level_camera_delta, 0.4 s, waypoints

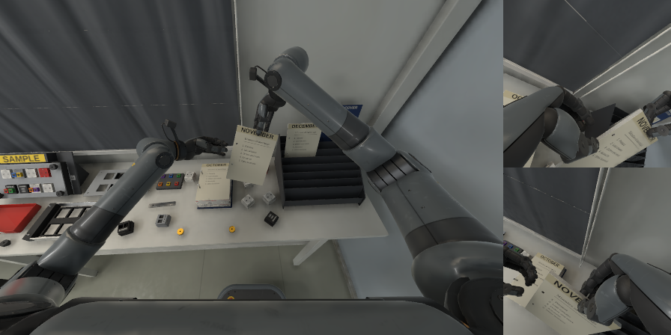R 23 369 472, -26 86 -44, -8 44 90, 0, tips 16 37 123, 24 53 124, 6 53 124, -13 54 120. L -102 421 440, 97 25 -1, 10 -44 -89, 19, tips 17 -29 123, 25 -64 124, 6 -65 124, -14 -65 121. Base. Head 0 50. Camera 721, 0 77 64, 100 0 0

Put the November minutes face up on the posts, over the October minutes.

R500500500500500500500t504530486i499482491m500490495r500499500 L522507498502500502500t500500500i500500500m500500500r500499500 B500500500
